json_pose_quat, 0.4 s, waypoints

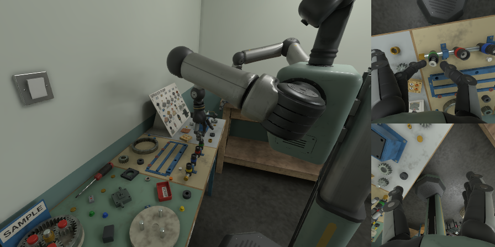R 471 -365 175, 0 -1 -100, -48 -88 1, 126, tips 0 -75 145, 23 74 147, 0 74 147, -23 74 147. L 474 -34 97, -17 -1 -99, -12 99 1, 28, tips 0 24 145, 23 -98 133, 0 -22 147, -23 -102 129. Base. Camera 26 685 553, 56 -72 -42, -78 -63 3
{"right": {"position": [0.471, -0.365, 0.175], "rotation": [0.005, 0.969, -0.248, 0.001], "gripper": 0.126, "thumb": [0.000, -0.075, 0.145], "index": [0.023, 0.074, 0.147], "middle": [0.000, 0.074, 0.147], "ring": [-0.023, 0.074, 0.147]}, "left": {"position": [0.474, -0.034, 0.097], "rotation": [0.084, 0.062, -0.995, -0.002], "gripper": 0.028, "thumb": [0.000, 0.024, 0.145], "index": [0.023, -0.098, 0.133], "middle": [0.000, -0.022, 0.147], "ring": [-0.023, -0.102, 0.129]}, "base": [0.000, 0.000, 0.000]}

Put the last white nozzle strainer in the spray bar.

{"right": {"rotation": [0.004, 0.969, -0.248, 0.000]}, "left": {"position": [0.479, -0.035, 0.097], "rotation": [0.131, -0.004, -0.991, -0.006], "index": [0.023, -0.103, 0.129], "middle": [0.000, -0.021, 0.147], "ring": [-0.023, -0.103, 0.129]}}
